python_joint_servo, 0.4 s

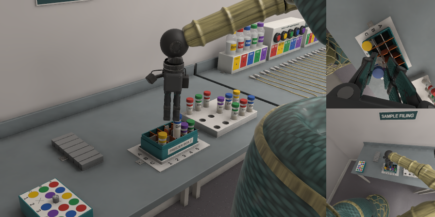R joints 133 28 52 112 -58 -66 6, 652 -54 150, 0 0 -100, 85 -53 -1, 27. Torso joints 558. Base. Camera -213 491 669, 77 -46 -44, -50 -87 3
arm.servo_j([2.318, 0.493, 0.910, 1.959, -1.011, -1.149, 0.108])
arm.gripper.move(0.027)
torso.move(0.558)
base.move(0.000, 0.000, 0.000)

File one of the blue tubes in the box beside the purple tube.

arm.servo_j([2.280, 0.480, 0.878, 1.978, -1.059, -1.089, 0.135])
arm.gripper.move(0.021)
